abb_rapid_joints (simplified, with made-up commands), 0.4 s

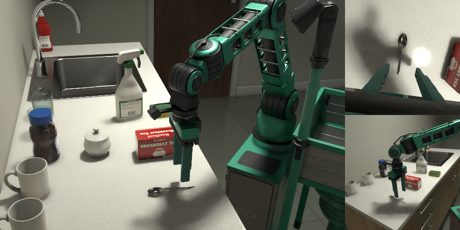R joints -80 26 1 86 4 69 33, 360 558 68, 0 0 -100, 71 -71 0, 70. Camera -37 1311 701, 44 -76 -48, -86 -51 3
MoveAbsJ [-80.5,25.5,1.5,85.7,3.9,68.6,33.3], v10, fine, tool0;
g_MoveTo 70.1;

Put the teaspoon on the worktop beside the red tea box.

MoveAbsJ [-81.3,20.1,0.9,85.9,5.0,74.0,32.5], v200, fine, tool0;
g_MoveTo 127.7;
